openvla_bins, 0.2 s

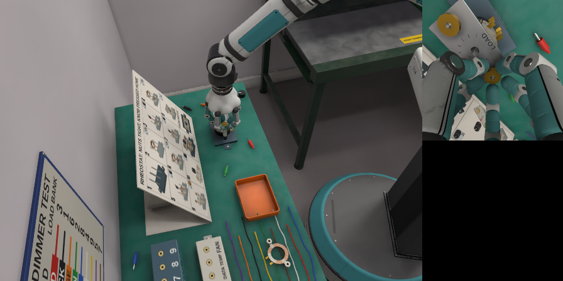R 43 -58 1049, 7 62 78, 24 75 -61, 23, tips 0 -20 146, 19 -6 145, 11 16 146, -11 15 145, -18 -6 145. Camera 884, -7 -62 -78

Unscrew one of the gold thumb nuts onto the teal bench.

128 128 128 134 177 190 39 128 128 128 128 128 129 128 128 128 127 129 128 128 128 129
